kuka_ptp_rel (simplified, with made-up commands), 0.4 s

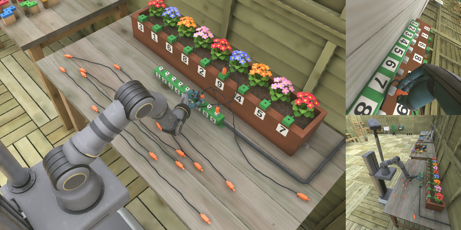R joints 8 54 7 104 -27 -58 -67, 640 41 62, 91 -27 -32, 33 93 15, 6, tips 6 30 103, 18 47 106, 3 50 105. Torso joints 565. Base. Camera -2 -494 1035, 41 45 -79, 74 -67 0

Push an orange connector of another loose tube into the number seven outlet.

PTP_REL {A1 0.21, A2 0.02, A3 -0.16, A4 0.12, A5 -0.35, A6 -0.41, A7 0.26}
GRIP(0.0)
